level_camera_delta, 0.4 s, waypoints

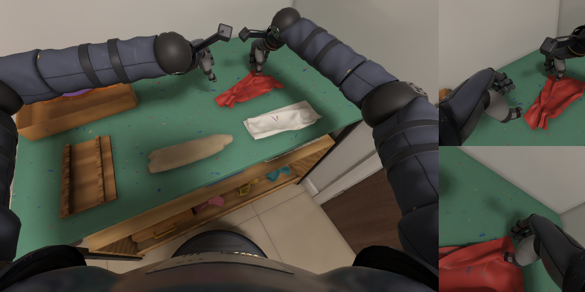R 133 445 616, -1 100 -2, -18 2 98, 32, tips 15 23 124, 21 70 126, 4 71 125, -13 71 121, -27 73 110. L -23 358 487, 37 89 26, 20 20 -96, 42, tips 15 -18 125, 21 -76 125, 4 -75 125, -12 -76 122, -27 -78 109. Base. Head 0 58. Camera 1260, 0 85 53, 100 0 0

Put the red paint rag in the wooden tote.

R500520501498500500499t500499499i500500500m500500500r500500501l500500500 L500499500500500500501t500500500i499500500m501500500r500500500l500500500 B500500500 E501500
